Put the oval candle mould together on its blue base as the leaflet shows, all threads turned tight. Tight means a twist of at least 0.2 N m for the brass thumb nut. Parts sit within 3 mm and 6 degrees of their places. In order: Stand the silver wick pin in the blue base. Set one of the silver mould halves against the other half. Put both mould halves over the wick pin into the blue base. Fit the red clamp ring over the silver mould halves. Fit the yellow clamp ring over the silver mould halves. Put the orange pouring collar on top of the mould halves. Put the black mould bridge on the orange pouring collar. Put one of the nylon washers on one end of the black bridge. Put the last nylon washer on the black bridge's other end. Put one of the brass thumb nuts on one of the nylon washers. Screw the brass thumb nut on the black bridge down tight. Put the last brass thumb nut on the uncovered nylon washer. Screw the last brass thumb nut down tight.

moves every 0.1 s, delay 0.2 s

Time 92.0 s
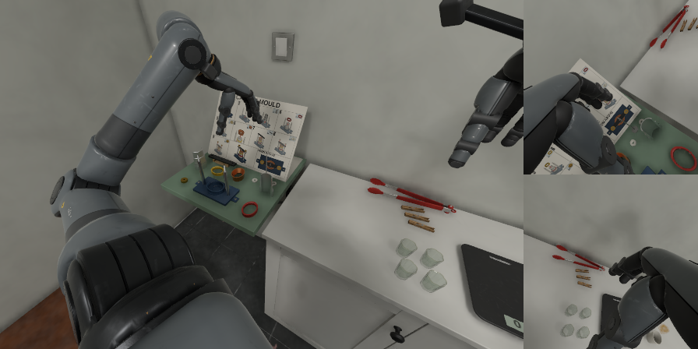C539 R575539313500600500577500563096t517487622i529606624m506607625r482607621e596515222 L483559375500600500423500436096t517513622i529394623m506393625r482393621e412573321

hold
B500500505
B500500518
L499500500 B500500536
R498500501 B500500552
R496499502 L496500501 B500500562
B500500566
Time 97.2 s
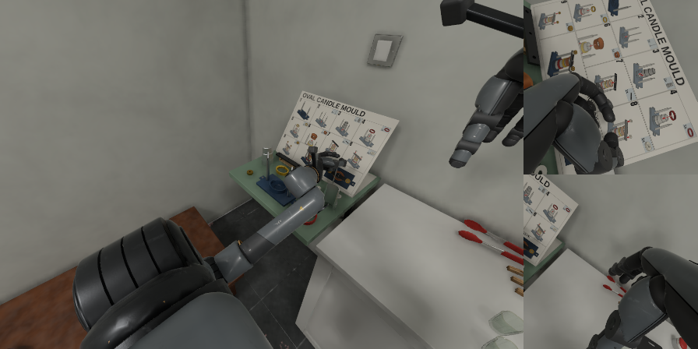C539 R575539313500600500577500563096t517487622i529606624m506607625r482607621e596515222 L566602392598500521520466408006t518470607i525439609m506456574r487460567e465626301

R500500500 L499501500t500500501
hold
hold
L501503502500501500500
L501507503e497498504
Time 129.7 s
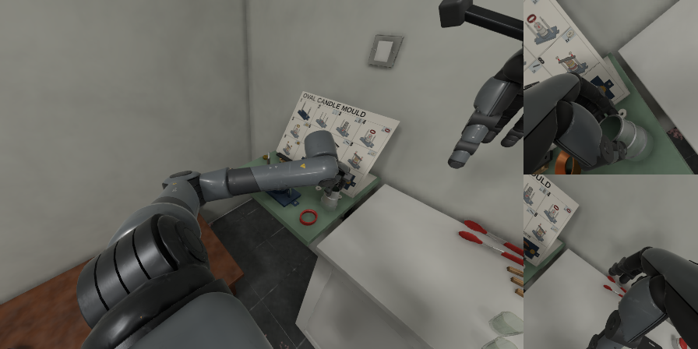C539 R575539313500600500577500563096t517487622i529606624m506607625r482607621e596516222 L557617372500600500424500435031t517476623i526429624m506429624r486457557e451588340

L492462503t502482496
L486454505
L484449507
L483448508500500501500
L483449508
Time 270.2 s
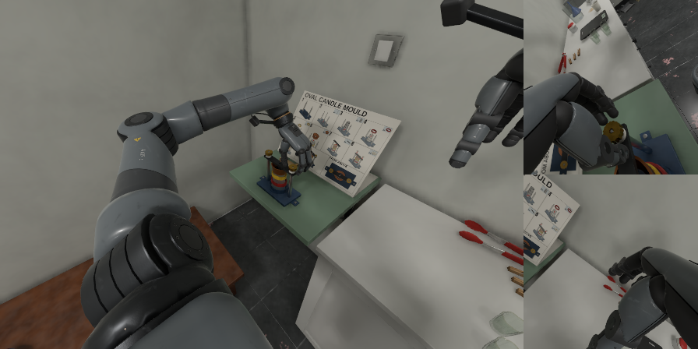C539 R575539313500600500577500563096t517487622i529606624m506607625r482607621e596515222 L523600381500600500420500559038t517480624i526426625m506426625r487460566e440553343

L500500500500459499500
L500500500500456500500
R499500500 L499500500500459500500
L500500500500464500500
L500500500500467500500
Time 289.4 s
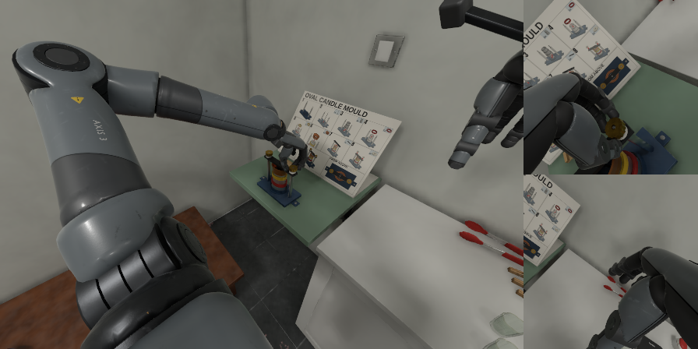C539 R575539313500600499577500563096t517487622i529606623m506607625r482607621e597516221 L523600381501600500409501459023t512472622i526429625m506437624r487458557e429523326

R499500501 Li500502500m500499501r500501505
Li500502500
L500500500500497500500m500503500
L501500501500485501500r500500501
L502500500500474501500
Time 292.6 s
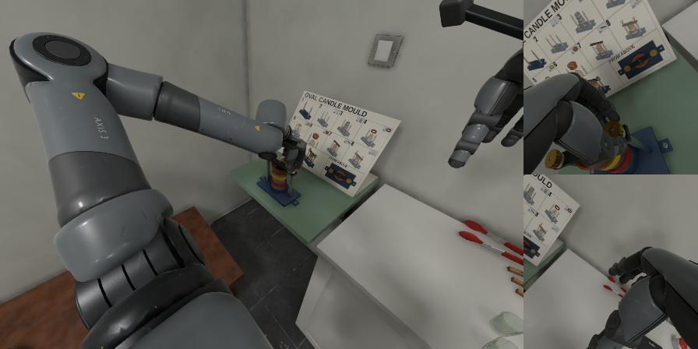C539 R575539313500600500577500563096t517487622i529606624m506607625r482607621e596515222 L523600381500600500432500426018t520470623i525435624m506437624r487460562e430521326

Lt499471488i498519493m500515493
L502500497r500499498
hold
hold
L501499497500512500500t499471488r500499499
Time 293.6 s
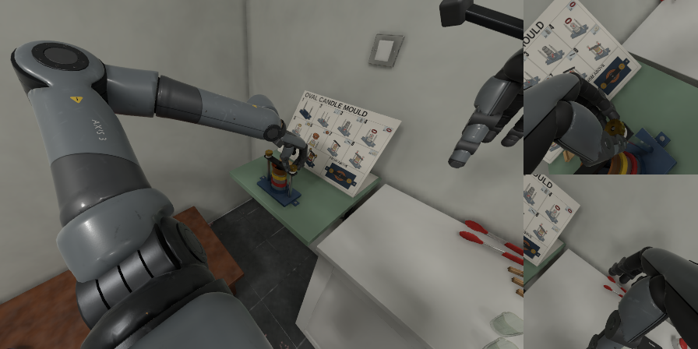C539 R575539313500600500577500563096t517487622i529606624m506607625r482607621e596515222 L523600381500600500409500458017t520470623i525434625m506439624r487458557e429523326

Lt498472489i498520493m500513494r500499499
L501499496
L501499495500507500500
L501499494500511500500
L502499493499509500500
Lt507472489i498523492m500513494
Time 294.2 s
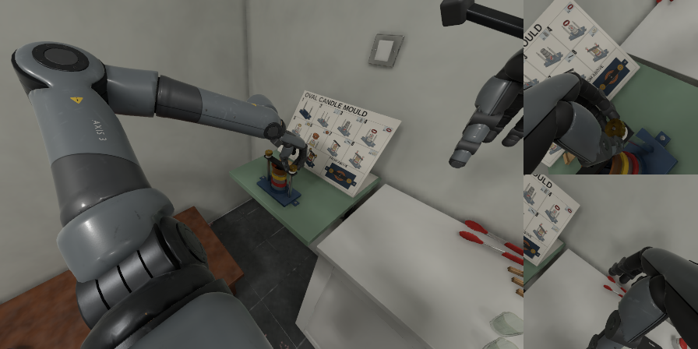C539 R575539313500600500577500563096t517487622i529606623m506607625r482607621e596515221 L523600382500600501408501462016t515469623i525434625m506440624r486457556e428523326

hold
R500499496 L501499491
Lt507479493i499518495m500509496
L502499491t502493499i500506499m500503499
Lt500501500i500499500m500499500
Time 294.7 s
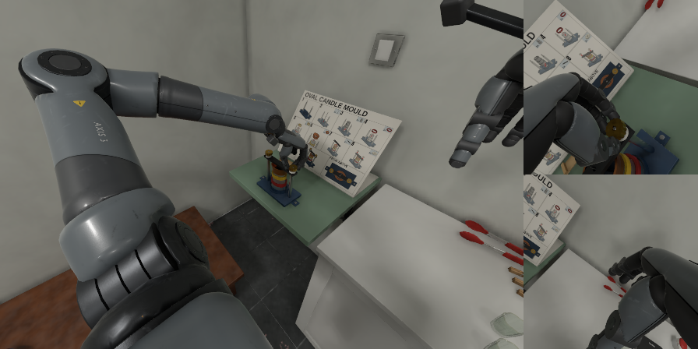C539 R575539313500600499577500563096t517487622i529606623m506607625r482607621e596515221 L523600381501600500405501468013t511468622i525434625m506442624r486457556e428525327

Li500499500
Lt500501499i500498499m500499499
Lt501501500i500498500m500500499
Lt502505500i501495500m500496499r500501502
L500500496t505510501i501492500m500490499r500501505
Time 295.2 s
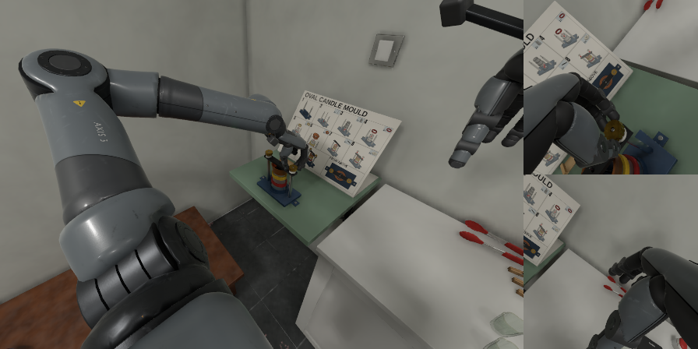C539 R575539313500600500577500563096t517487622i529606624m506607625r482607621e596515222 L523600381501600500405501469021t510471622i525432625m506436625r486457556e428525327

Lt507510501i500495500m500489499r500501505
Lt504505500i500499499r500501505
Lt502501500m500498500r500501505
R500500501 Li500501500m500501500r500501505
L500500500500499500500
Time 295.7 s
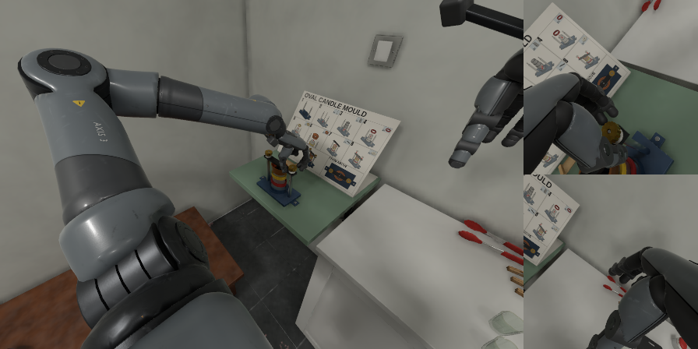C539 R575539313500600500577500563096t517487622i529606623m506607625r482607621e596515222 L523600380501600500405500469039t516481623i526425625m506425624r487458561e428525328

L500499501500492500500
L500499503500484501500r500500501
L501500502500476501500m500501501
L501500500500471500500
L501500499500469499500
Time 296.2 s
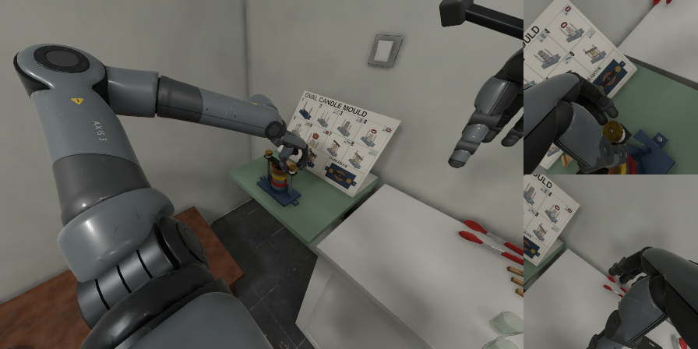C539 R575539313500600500577500563096t517487622i529606624m506607625r482607621e596515222 L523600381499600499412499453038t516480623i526426625m506426624r487460566e429522326

L501499500501468499500e501504503
L500499501501473500500
L500499501500480500500
L500500501500488500500
hold
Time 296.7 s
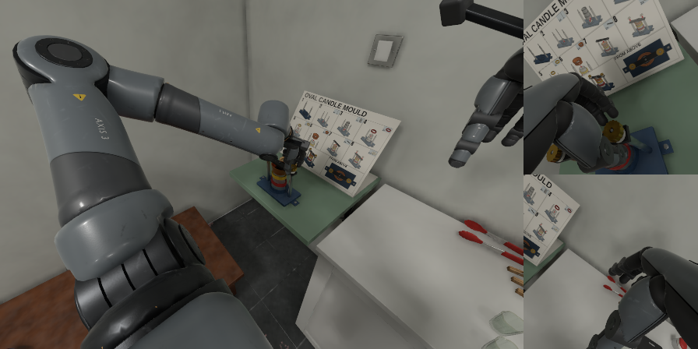C539 R575539313500600500577500563096t517487622i529606623m506607625r482607621e596515222 L523599381500600500448500415038t516480623i526426625m506427625r487459567e430524328

hold
hold
hold
L500501500
L501501500t500498501i500503500m500504500
Lt500496501i499506500m500506500
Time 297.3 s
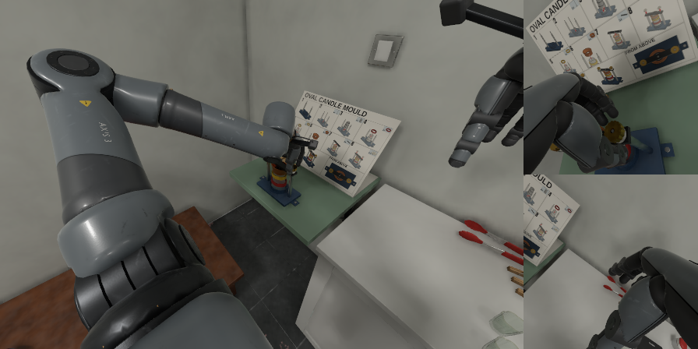C539 R575539313500600500577500563096t517487622i529606623m506607625r482607621e596515222 L523599382500600500454500411038t516480623i526426625m506427625r487459567e430525329

Lt500495500m500506500
Lt500494500i499506500m500506500
Lt500494500i499506500m500506500
Lt500495500i499506500m500506500
Lt500500499i499506500m500503500
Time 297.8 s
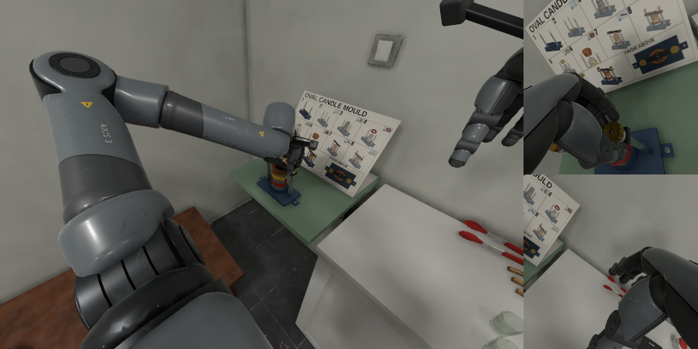C539 R575539313500600500577500563096t517487622i529606623m506607625r482607621e596515222 L524600382500600500454500411026t516476624i525432625m506433625r487459567e429526329

Lt501488497i500506498m500506497r500500499
Lt503475492i499511496m500511495r500500497
Lt504466487i499515493m500515492
L500500499500502500500i499515494m500514493r500500497
L499500499500513500500i499517494m500515493r500500497
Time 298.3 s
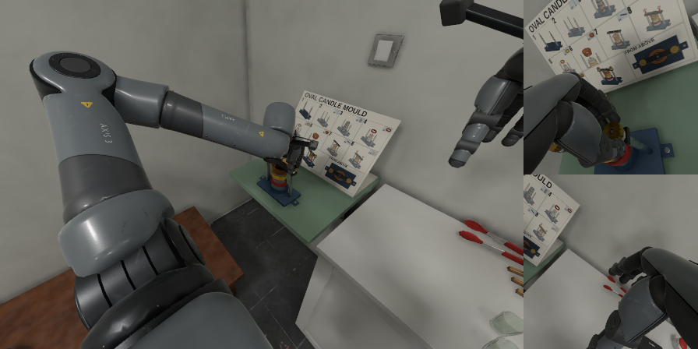C539 R575539313500600500577500563096t517487622i529606624m506607625r482607621e596515222 L524600381500600500454500411018t516472623i525437625m506438625r487459564e429526329

L499499498500524500500r500500497
L499499498500529500500r500500497
L500499498500528499500
L500499498500518499500t499470488i498519493r500499497
hold
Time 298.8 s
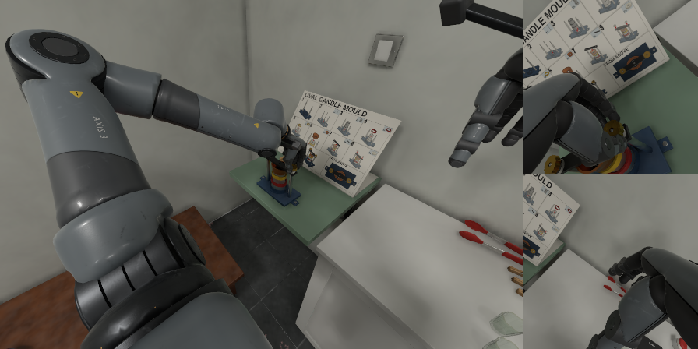C539 R575539313500600500577500563096t517487622i529606624m506607625r482607621e596515222 L523600381500600500426500432017t521470623i525435625m506438624r487459560e430520325

hold
Lt496471488r500499498
L501499498500503500500
L500499498500512501500
L499499498500519501500
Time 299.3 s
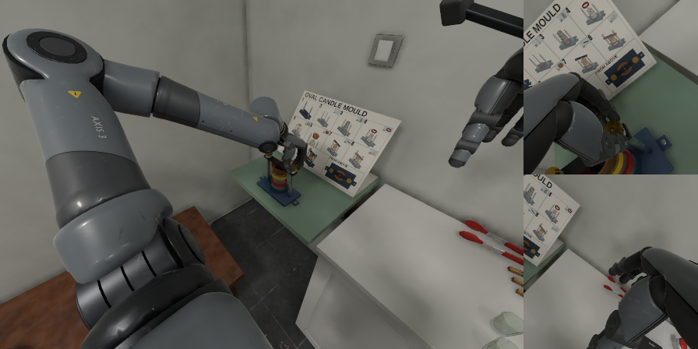C539 R575539313500600500577500563096t517487622i529606624m506607625r482607621e596515222 L523600381501600500420501440017t522470623i525435625m506438624r487458557e430520325

L500499498500515500500t494471488
L499499498
hold
hold
L499499499499512501500
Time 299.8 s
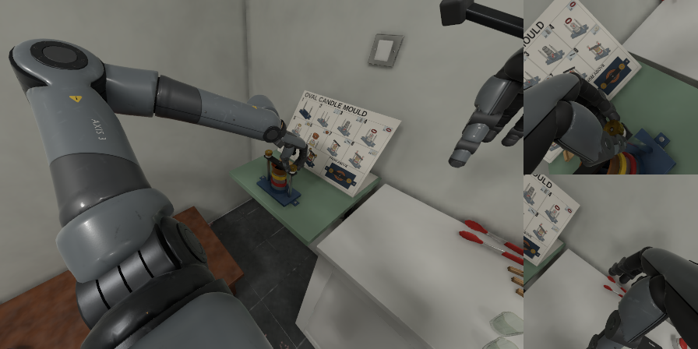C539 R575539313500600500577500563096t517487622i529606624m506607625r482607621e596515222 L523600381500600501410501457017t516470623i525435625m506438624r486458556e429522326

L499499499500522501500
L499499497500517500500t504473489i498521492
Lt510476491i498522492
hold
hold
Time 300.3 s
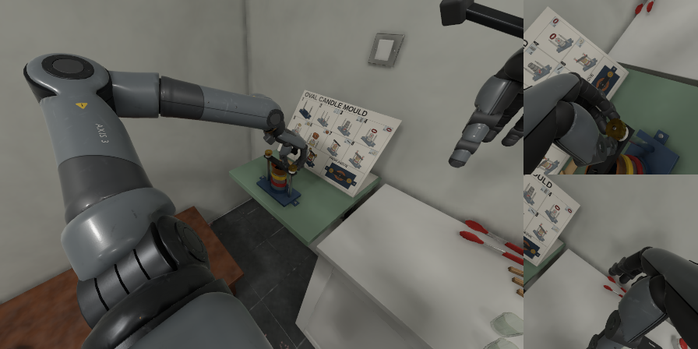C539 R575539313500600499577500563096t517487622i529606623m506607625r482607621e596515221 L523600381500600501403501476012t509466621i525434625m506442623r486458556e428526328

L499499495t508481494i499517495m500508497
Lt503493499i500506499m500503499
Lt500501500i500499500m500499500
Li500499500m500499500
Lt500502499i500499499m500499499
Lt500502500i500499500m500499499
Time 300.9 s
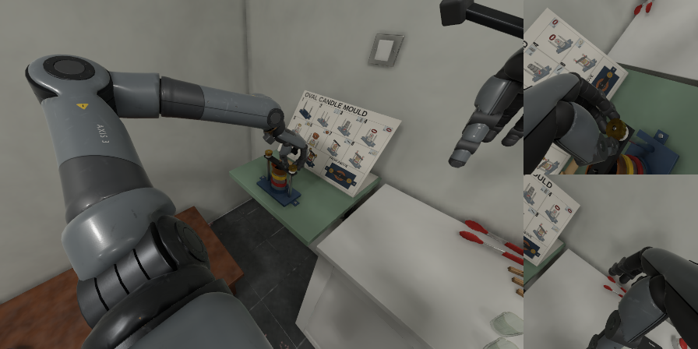C539 R575539313500600500577500563096t517487622i529606624m506607625r482607621e596515222 L523600382500600501403500477016t509468622i525432626m506439624r486458556e428527328

Lt501506500i500496499m500494499r500501502
L501499496t504510501i501493499m500488499r500501505
Lt506509502m500487500r500501505
Lt506506502i500498500r500501506
R500500500 L500501500500498500500t504503501i500502500m500498501r500501505
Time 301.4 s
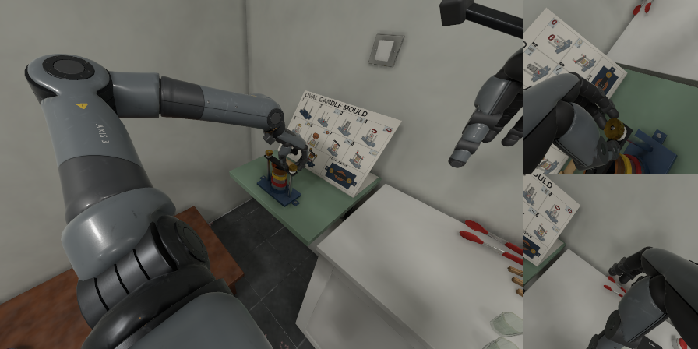C539 R575539313500600500577500563096t517487622i529606623m506607625r482607621e596515222 L523599381500600500403500477031t511475622i526426625m506430623r487459560e428527329

L501501501499489500500m500502501r500501504
L502500500499478500500r500500503
L501499499500471500500
L501499498501469500500
L501500498500466500500
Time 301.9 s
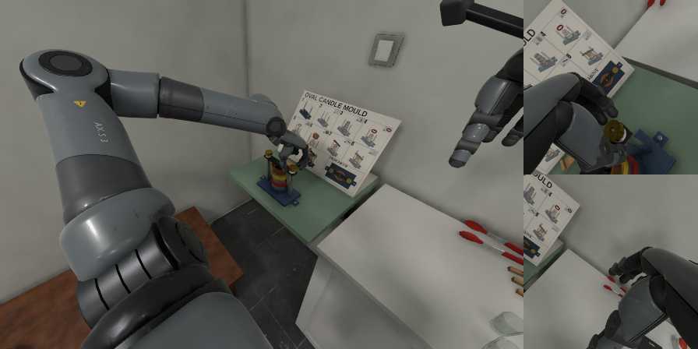C539 R575539313500600500577500563096t517487622i529606623m506607625r482607621e596515222 L523600381500600499411499455037t516479623i526426625m506426625r487460566e429522326

L501501500500462500500
L502500502500461500500
L502499502501466499500
L500499502501474499500
L500499500500486500500
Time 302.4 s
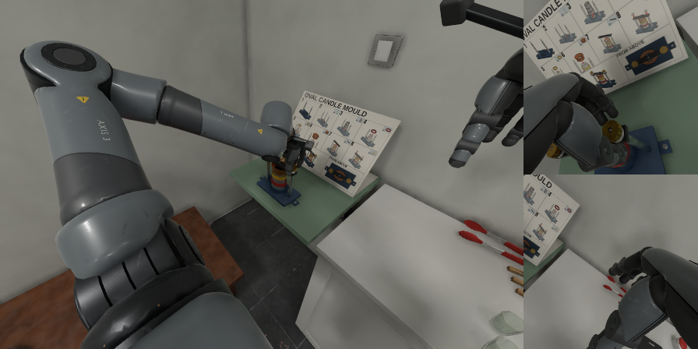C539 R575539313500600500577500563096t517487622i529606624m506607625r482607621e596515222 L524599381499600499458499409037t516480623i526426625m506426625r487460567e429531331

hold
hold
L500500500500500500500
hold
L500501500
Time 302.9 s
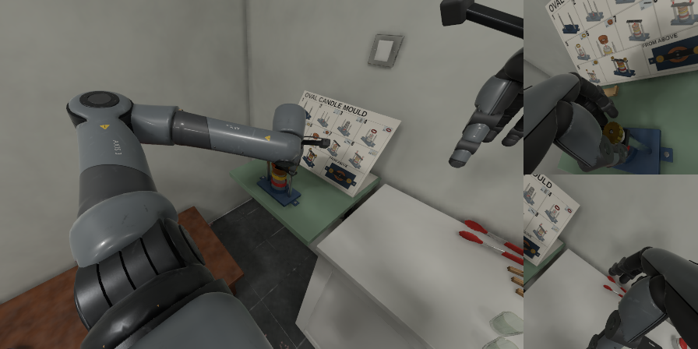C539 R575539313500600500577500563096t517487622i529606623m506607625r482607621e596515222 L524599381500600500475500403037t516480623i526426625m506426625r487460567e429541335

L501501500t500497500i500503500m500504500
Lt500496500i500505500m500505500
Lt500496500m500505500
Lt500496500i500505500m500506500
Lt500496500i500504500m500505500
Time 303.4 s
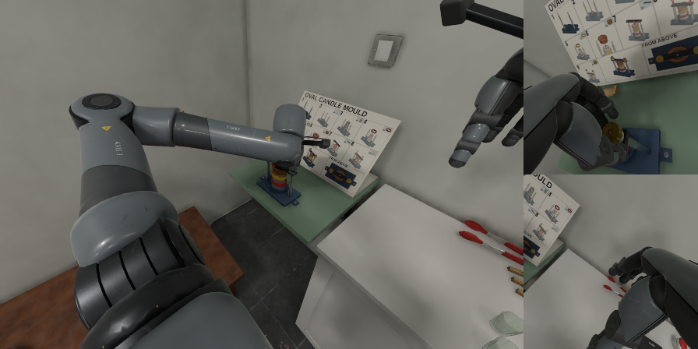C539 R575539313500600500577500563096t517487622i529606624m506607625r482607621e596515222 L524600381500600500475500403030t516477623i526430625m506430625r487460567e429542335

Lt500496500i500505500m500506500
Lt500501500i500505500m500503500
Li500505500m500500499
Li500505500m500500499
Lt501490498i500503499m500506498r500500499
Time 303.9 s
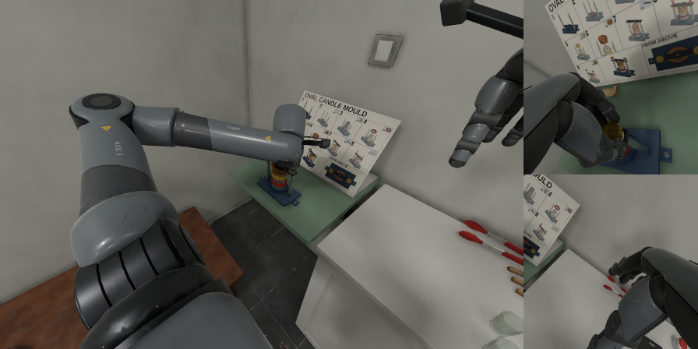C539 R575539313500600500577500563096t517487622i529606624m506607625r482607621e596515222 L524600381500600500475500403023t516475624i525437625m506435625r487460567e429542335

Lt502479495i499508497m500511497r500500497
Lt503475492i499511495m500513495
L499500499500503500500t502478493i499510496r500500497
L499500498500513500500t502478493i499511496m500513495r500500497
L499500497500521500500t502477492i499512496m500514494r500500497e505442478
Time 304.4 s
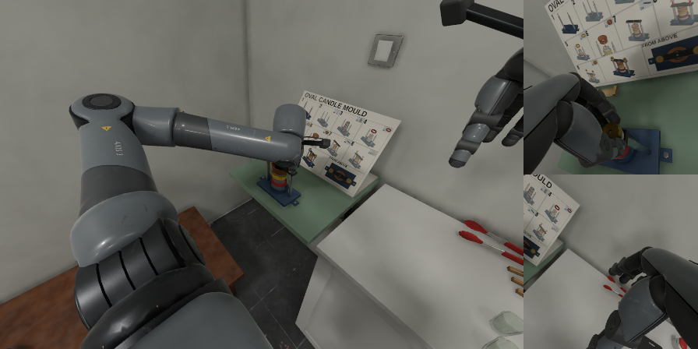C539 R575539313500600500577500563096t517487622i529606624m506607625r482607621e596515222 L524600381500600500474500403018t517472623i525438624m506436625r487460564e429542335

L499500497500526500500t501474491i499513496m500515494r500500497
L498500498499528499500t501472490i499516495m500517493r500500497
L499500498500520499500t500471489i499517494m500517492
Lt498472489i499518493m500517492r500499497
hold
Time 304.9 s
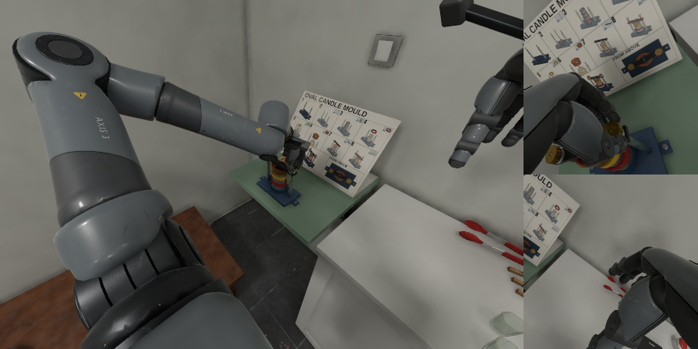C539 R575539313500600500577500563096t517487622i529606624m506607625r482607621e596515222 L524600381500600500438500422017t521470623i525436625m506437625r487459559e431521326

hold
L500499497499511500500t496472488r500499499
L500499497500519500500
L500499497500514500500
L499499499500506500500t495473489i499516494m500518492r500499500
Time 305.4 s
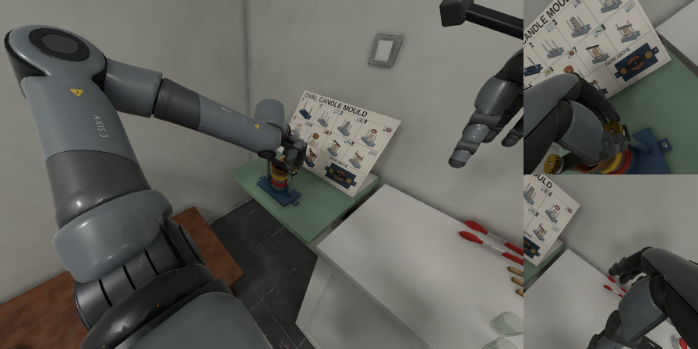C539 R575539313500600500577500563096t517487622i529606624m506607625r482607621e596515222 L524600380500600500426500433016t521469623i525438624m506436625r487458557e430518324

L498499499
hold
hold
L497499500500510500500
L497499500500518500500t495473489i499514495m500520491
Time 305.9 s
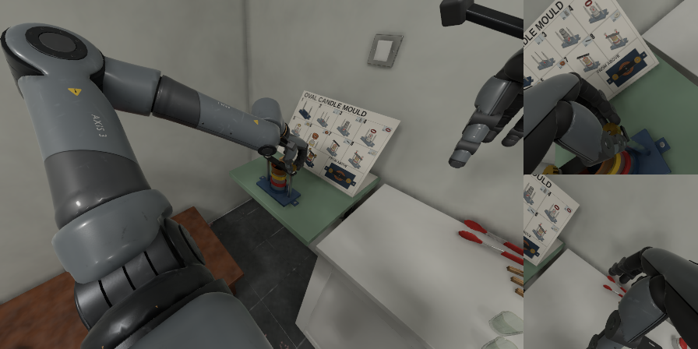C539 R575539313500600500577500563096t517487622i529606624m506607625r482607621e596515222 L524600380501600500423501436016t520469623i525439624m506435625r486457557e430518324

L498499499500514500500
hold
Lt495474489i499509497m500521490
hold
Lt497480493i500506498m500517493
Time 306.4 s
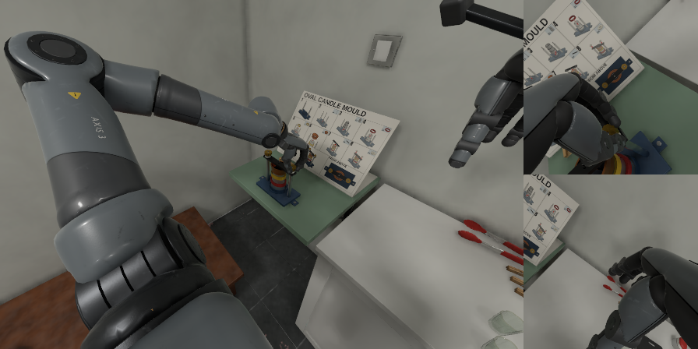C539 R575539313500600500577500563096t517487622i529606623m506607625r482607621e596515222 L524600380501600500413501451013t519468623i524443623m506435626r486457557e429520326

Lt498493498i500502499m500506498
Lt500501500i500499500m500499500
Lt500501500
Lt499502500i500499500m500499500
L497500502500500501500t499502500i500499499m500499499
L498500502t499506500i500495500m500496499r500501502
Lt499509500i501489500m500493498r500501505
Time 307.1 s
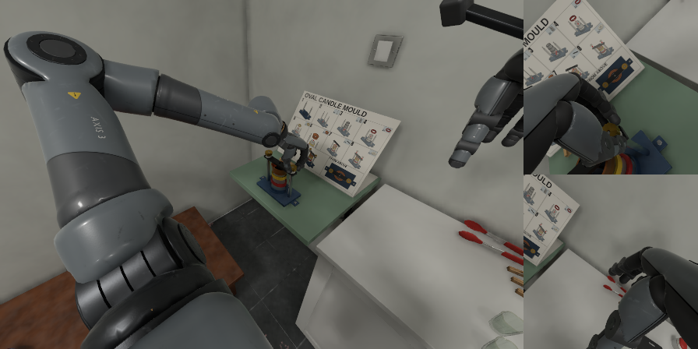C539 R575539313500600500577500563096t517487622i529606624m506607625r482607621e596515222 L524599380501600500413501451019t519471623i525438624m506431626r486457557e429520326

Lt498508500i501488500r500503507
L500500500i501490500m500498499r500502507
L501498499i500497500m500501500
R501500499 L501490499i500501501r500500503
L500481499t500504501i500498501m500497501
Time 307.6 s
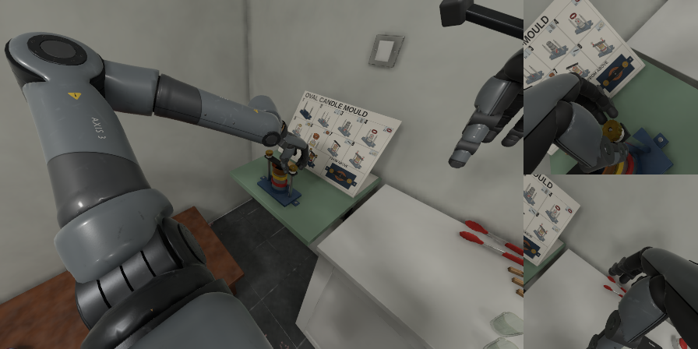C539 R575539313500600500577500563096t517487622i529606623m506607625r482607621e596515222 L523600380500600500413500451038t517479623i526425624m506425624r487460563e430521325

L496471496t500510500i501492500m500491500
L490466492t500514500i501487500m500486500
L481469484t500513500i501488500m500487500
L473477478m500492500
L471482477
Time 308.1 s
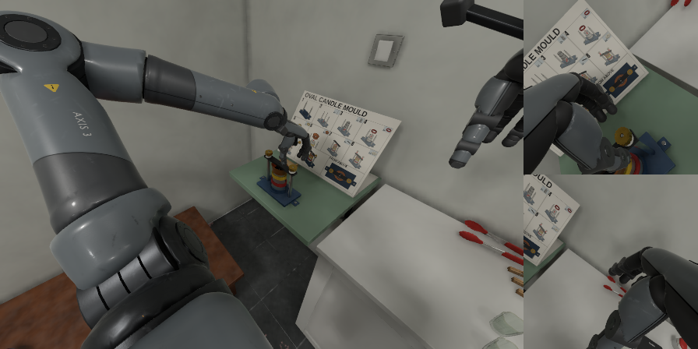C539 R575539313500600500577500563096t517487622i529606624m506607625r482607621e596515222 L520586378500600500413501451059t517491623i527415625m506415625r487460566e427511315

R499500500 L472485478e481497466
R499500501 L478489483e481506476
L486493489e485508486
L493497495e492506494
hold
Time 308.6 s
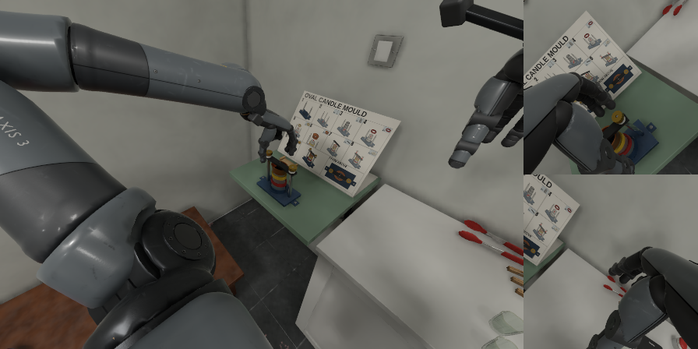C539 R575539313500600500577500563096t517487622i529606624m506607625r482607621e596515222 L507577367501600501413501451070t517497624i527411625m506410625r487460566e418509299

hold
hold
hold
hold
hold
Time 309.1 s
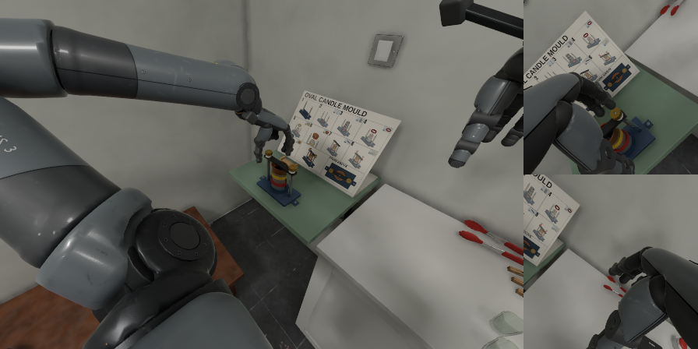C539 R575539313500600500577500563096t517487622i529606624m506607625r482607621e596515222 L506577366500600500413500451070t517497624i527411625m506410625r487460566e418510298

hold
hold
hold
hold
hold
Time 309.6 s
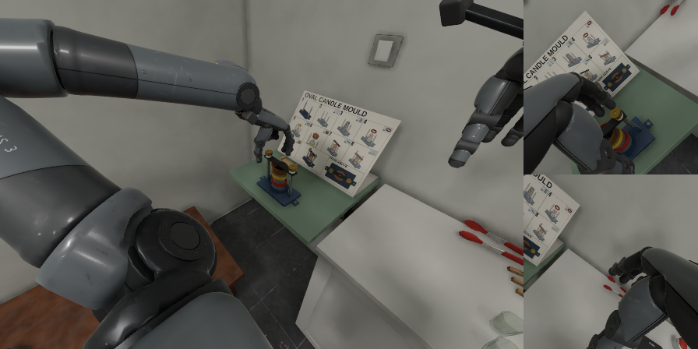C539 R575539313500600500577500563096t517487622i529606624m506607625r482607621e596515222 L506577366500600500413500451070t517497624i527411625m506410625r487460566e418510298

hold
hold
hold
hold
hold
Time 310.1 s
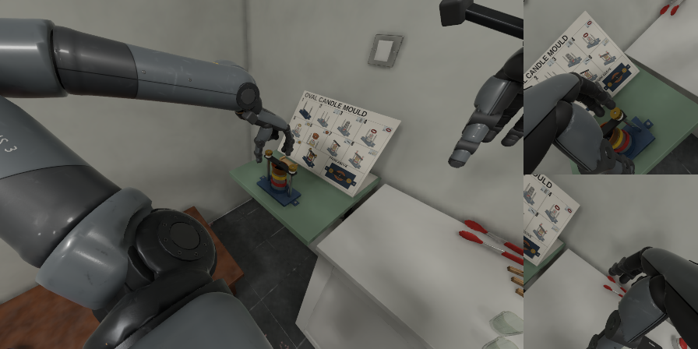C539 R575539313500600500577500563096t517487622i529606624m506607625r482607621e596515222 L506577366500600500413500451070t517497624i527411625m506410625r487460566e418510298

done
